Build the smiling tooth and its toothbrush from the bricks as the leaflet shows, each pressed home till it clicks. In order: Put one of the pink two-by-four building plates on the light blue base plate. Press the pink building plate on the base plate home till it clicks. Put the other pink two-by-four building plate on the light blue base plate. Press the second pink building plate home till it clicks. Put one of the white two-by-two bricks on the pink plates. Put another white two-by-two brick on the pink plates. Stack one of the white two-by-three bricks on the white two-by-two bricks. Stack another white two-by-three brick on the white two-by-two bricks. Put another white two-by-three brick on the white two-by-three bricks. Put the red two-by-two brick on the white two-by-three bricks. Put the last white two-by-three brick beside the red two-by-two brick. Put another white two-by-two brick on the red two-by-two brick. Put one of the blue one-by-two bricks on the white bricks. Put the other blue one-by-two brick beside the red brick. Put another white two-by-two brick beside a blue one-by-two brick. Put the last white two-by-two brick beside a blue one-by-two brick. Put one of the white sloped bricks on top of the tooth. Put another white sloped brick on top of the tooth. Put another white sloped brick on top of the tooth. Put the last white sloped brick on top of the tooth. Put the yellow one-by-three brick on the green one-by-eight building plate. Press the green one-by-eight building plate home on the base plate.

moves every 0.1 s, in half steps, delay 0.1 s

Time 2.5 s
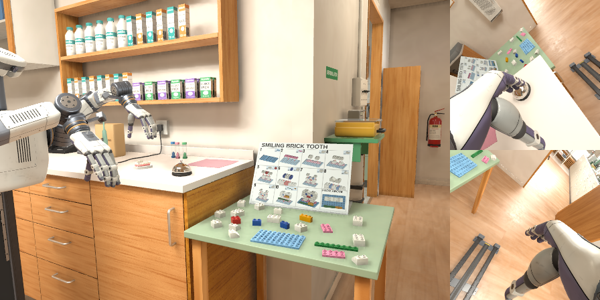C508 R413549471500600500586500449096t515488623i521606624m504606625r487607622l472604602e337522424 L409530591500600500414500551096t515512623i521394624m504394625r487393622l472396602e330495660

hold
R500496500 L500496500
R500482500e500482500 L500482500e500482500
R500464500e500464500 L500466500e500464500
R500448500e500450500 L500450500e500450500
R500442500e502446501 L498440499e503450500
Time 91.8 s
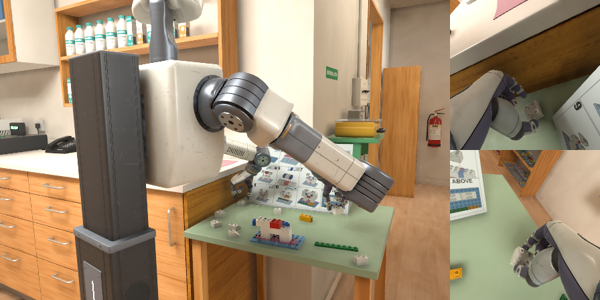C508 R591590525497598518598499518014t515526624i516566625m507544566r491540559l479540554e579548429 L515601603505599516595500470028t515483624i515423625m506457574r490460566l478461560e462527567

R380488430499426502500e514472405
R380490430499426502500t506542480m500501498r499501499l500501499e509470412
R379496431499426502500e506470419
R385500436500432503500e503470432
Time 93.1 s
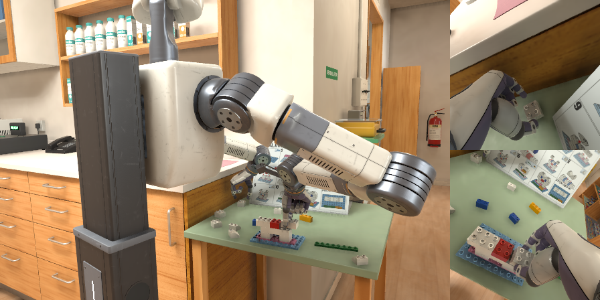C508 R547593499484598507545500589014t515526624i516566625m507545563r490543556l478542551e582540399 L515601603505599516595500470028t515483624i515423625m506457574r490460566l478461560e462527567

L500502500
R495502504500502497500 L500508500
R491504508498504496500 L500518500
R491506508498502496500 L499524502
R496506505 L499526502
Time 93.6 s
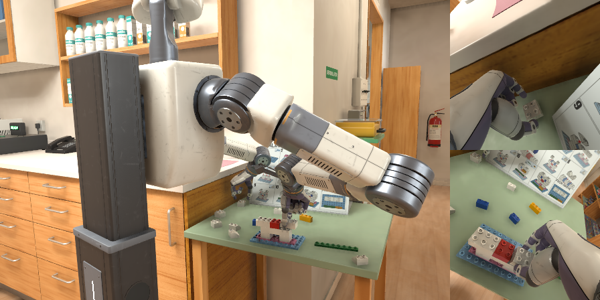C508 R546593500486599507546500589014t515526624i516566625m507545563r490543556l478542551e581541401 L515603603505599516595500470028t515483624i515423625m506457574r490460566l478461560e463527567

R500506500 L500520500
R500508500 L501516498
R500512500
R500514500
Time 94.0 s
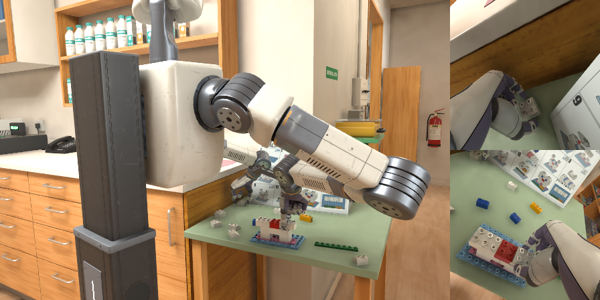C508 R546594501487599507546500589014t516526624i516566625m507545563r490543556l478542551e581542402 L515607603505599516595500470028t515483624i515423625m506457574r490460566l478461560e464530565

R500518500
R500522500 L500502500
R500518500
hold
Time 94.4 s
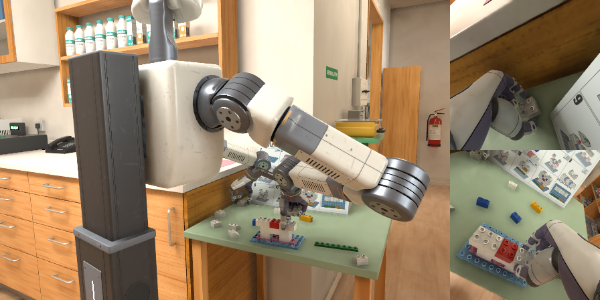C508 R546595501487599507546500589014t516526624i516566625m507545563r490543556l478542551e581543401 L515607603505598516595500470028t515484624i515423625m506457574r490460566l478461560e464530565

R500510500
R500502500
R500500500
hold
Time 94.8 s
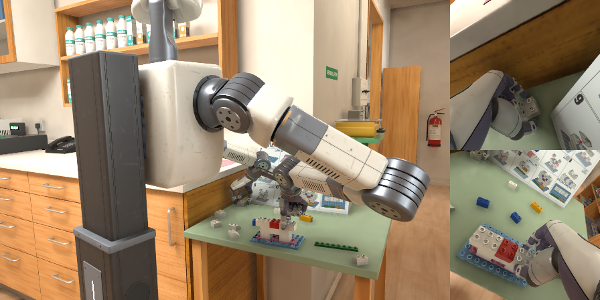C508 R546595501487599507546500589014t516527624i516566625m507545563r490543556l478542551e581543401 L514607603505599516595500470028t515483624i515423625m506457574r490460566l478461560e464530565

hold
R500500500t503533487i505467485 L500500500t500496500i500505500
Rt501512497i502488497 L500504500
R500498500t500499500i500501500 Lt500496500i500505500
R500496500t500497500i499503500 L500502500t500497500i500504500
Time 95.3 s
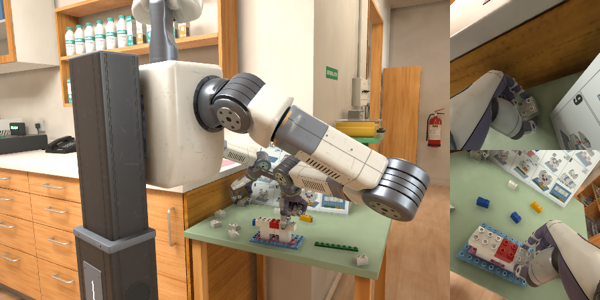C508 R546595501487599507546500589015t516526624i517566625m507545563r490543556l478542551e581543401 L515608603505599516595500470024t515481624i515427625m506457574r490460566l478461560e464530565

R500482500t500495500i499505500 Lt500497500i500504500
R504468498500498500500t500490500i499510500m500499505r500498504l501498503 Lt500497500i500504500
R517456490500494500500t500492500m500499506l501497504 Lt500497500i500505500
R534454481500488500500t500496500i500505500m499500507r500498507l500498504 L500496500t500497500i500505500
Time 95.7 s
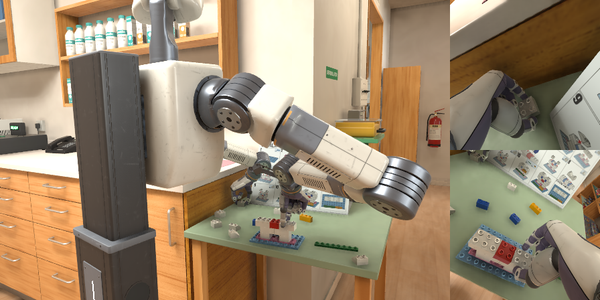C508 R546592500487599507546500589023t516520624i515572625m507545563r490543556l478542551e581542402 L515608603505599516595500470019t516478624i515431625m506457574r490460566l478461560e464530565

R562458471500478500500m499500506r500500504 L501478498t499500500i500502500
R581464463499468502500i500499500m500500505r500500504l500500502 L503458492500504500500t501485497i502515496m500500499r500500499l500499499
R593474467499458502500m500499504 L507442468500518500500t503468489i505530487m500500497r500500497l501500497
R594478478500448503500r500500502l500500502e509420462 L513438437500532500500t505456480i508540478e465464529
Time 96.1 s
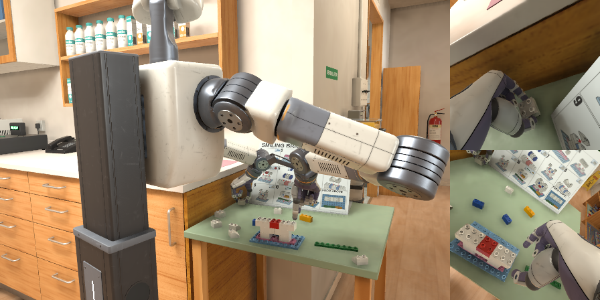C508 R556584495486599504534501594029t516516624i515577625m506544572r490541563l478540555e585529392 L515604603505599516595500469016t515477624i515434625m507457574r490460566l478461560e463528566

R579486502502440501500r500500502e513450500 L522442401500548500500m500500497r500500497l501499497e471464525
R559492525502436501500l500500502 L528450381500560500500t505457480i507541477m500500497r500500497l501499497e481466518
R523504555502434501500r500499501 L531460366500568500500m500500497
R497514578500434503500r500499501 L530466365499568502500m500500497r500500497l500500498
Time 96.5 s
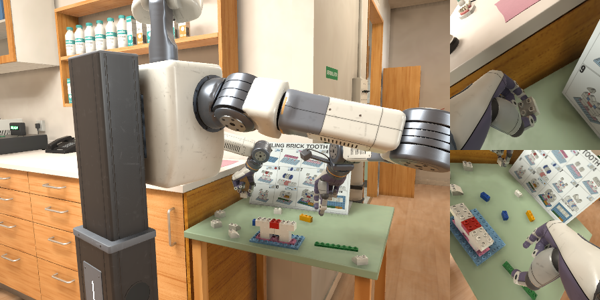C508 R571581495485599499498501600029t515516624i515577625m506543574r490541565l478540558e587518390 L519593586510598515583500444013t515474624i515434625m507456570r490460562l479460556e457522571

R470520593500440503500l501500501 L531472363499568502500
R456524597500448500500 L531476363499570502500m500500497r500499497l500500498e534484488
R446528595500456500500 L532480361500570500500e538484486
R441532591500462500500 L533480360500570500500e548484479
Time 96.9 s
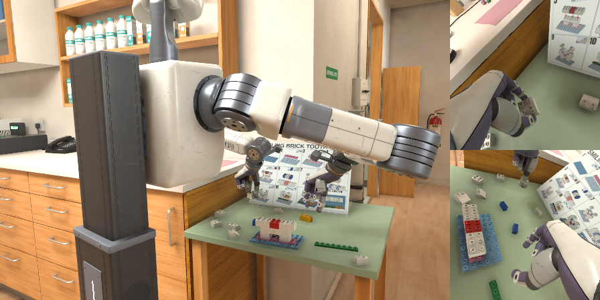C508 R568584511484599493459500591029t515516624i515577625m506543574r490540566l479540559e590527412 L525587560515598509549500413013t515474624i515434625m507456567r490460559l479460554e460519570

R440538585500470500500 L533484360498570499500m500499498r499499498l500499499e553486473
R441542581500474500500l500499501 L534486363497570500500
R448546569500480500500 L533490360497572500500
R457546553500486500500 L532494361500570500500t506458480m500499499r500499499l500499499e560494457
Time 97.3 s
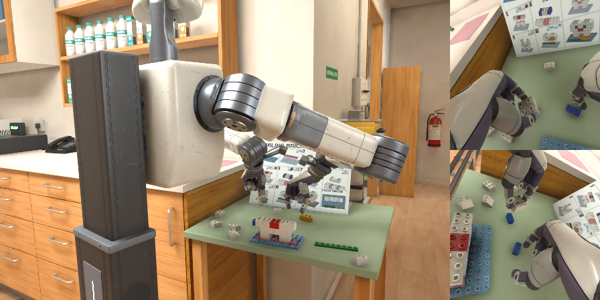C508 R557591527486598489440500580029t515516624i515577625m506543574r490540566l479539559e587534434 L531583533518598501505500400014t515474624i515434625m507456564r490459557l479459552e470516566

R474546531501492498500 L530500375500564500500e557490458
R489540514 L526508392500554500500
R498526503 L519522429500536500500
R499510502 L508532466498518499500
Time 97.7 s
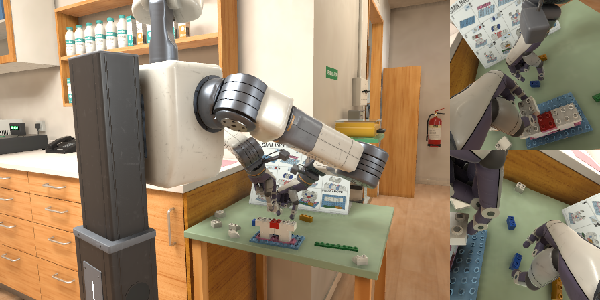C508 R551600534487598488434500575029t515516624i515577625m506543574r490540566l479539560e582539444 L537583509516599494463501407014t516474624i515434625m507455563r490458556l478458551e481515558

R499502502 L500528493
hold
hold
hold
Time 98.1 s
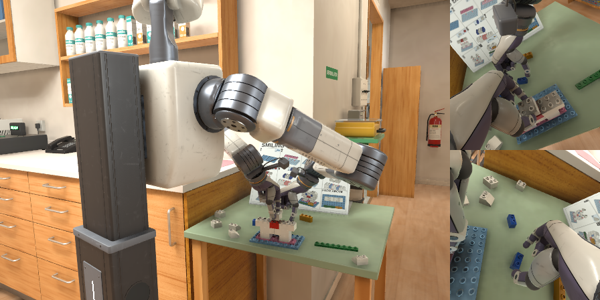C508 R551601535487599489435500576029t515516624i515577625m506543574r490540566l479539560e581540444 L538588504516598492455500411014t516474624i515434625m507455563r490458556l478458551e483518556

R501510498 L500502500499498502500
R502518501 L500504503
R500526500499500502500 L500506503
R502524501 L500504500500498500500
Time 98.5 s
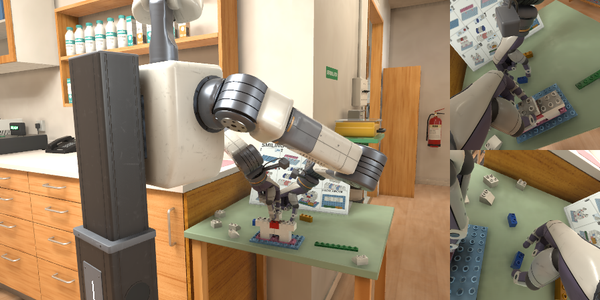C508 R551603535487599489434500576029t515516624i515577625m506543574r490540566l479539560e581540444 L538588504515598492456499410014t516474624i515434625m507455563r490458556l478458551e482518556

R500522500 L500506500
R500516500e499500502 L500506500
L500512500
L500514500
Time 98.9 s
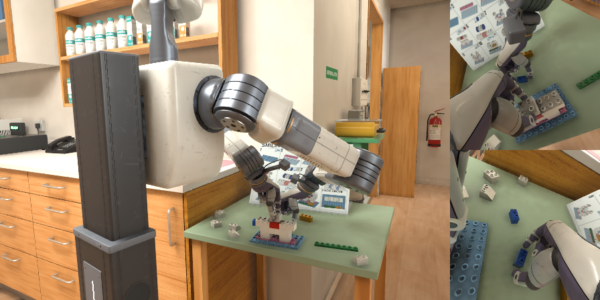C508 R551607535486598488435500576029t515516624i515577625m506543574r490540566l479539560e580542445 L538589504515598492457499410014t516474624i515434625m507455563r490458556l478458551e482519555

L500518500
L500522500
hold
hold
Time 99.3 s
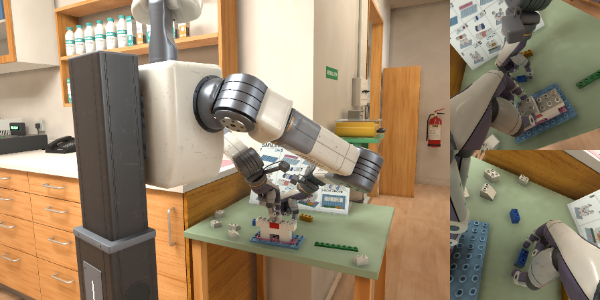C508 R551607535487598488435500576029t515516624i515577625m506543574r490540566l479539560e580542445 L538591504516598492457500410014t516474624i515434625m507455563r490458556l478458551e482520555

L500508500500500503500e505496496
L500502500
L500500500
hold
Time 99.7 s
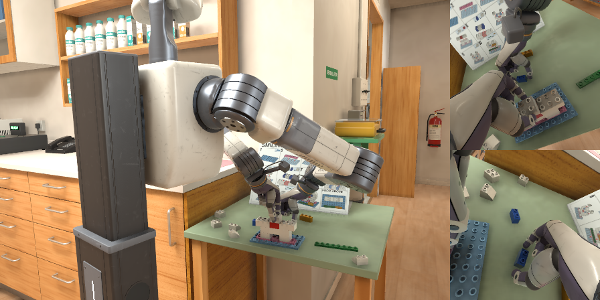C508 R551607535487598488435500576029t515516624i515577625m506543574r490540566l479539560e580542445 L538590504515599492457500410014t516473624i515434625m507455563r490458556l478458551e483519555

hold
R500502500t500504500i500495500 Lt502477493i504523492
R502504501 L500500500t499500500i500501500
Rt500504500i500495500 Lt500502500i500498500
R500502500t500503500i500495500 L501496498t500504500i499496500
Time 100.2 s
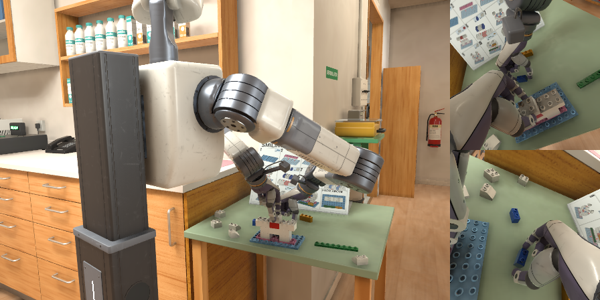C508 R551608535487598488435500576025t516519624i515573625m506543574r490540566l479539560e580542445 L538590504515599493457500410015t516474624i516433625m507455563r490458556l478458551e483519555

Rt500503500i500495500 L500478500t500510500i500490500m500501503r500501502l500501501
Rt500503500i500495500 L499460504500504500500t500510500i500489500m500502506r500503503l500501503
Rt499503501i500495500 L495448526500522500500t499506500i500494500m500502507r500501506l500501503
Rt499503500i500495500 L488450549500546500500t500501500i500499500m500501507r500501504l501502506e437428567
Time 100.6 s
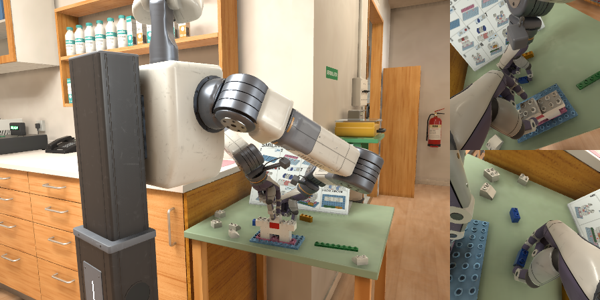C508 R551608535487598488435500576019t516522624i515568626m506543574r490540566l479539560e580542445 L538587504515599492456500410028t516483624i515424625m507456566r490459558l478459552e483517556

Rt499500500i500498499 L481456571500566500500t500498500i500502500m500500505r500500503l500500503e402418584
Rt501517495i502483494m500500499r500500498l500501498 L475464579500576500500r500500502l500500503e379418584
Rt504534488i506468486m500500497r500500497l501500497 L474476584498580499500m499500502r500500502l500500502e365430573
R500498500t506544480i508460478 L477488580498580499500r500500502e369436557
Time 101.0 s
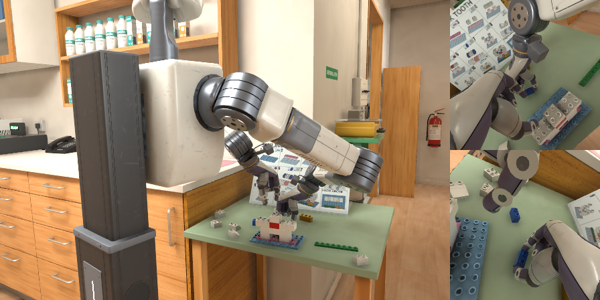C508 R551608535487598488435500576017t515523624i515565625m506543574r490540566l479539560e580542445 L535578516511599488426500433028t516483624i515423625m507457573r490460562l478460557e467503570

R500476500m500500497r500500497l501500497 L478502582498582499500r500500502e391440535
R498456496500504500500t505544480i508460478m500500497r500500497 L477518580500580500500r500500502l501500501
R494432488500516500500t505543480m500500497l500500497 L479538574498574499500
R488420476500528500500m500500497r500500497l500500498 L482556564497566500500
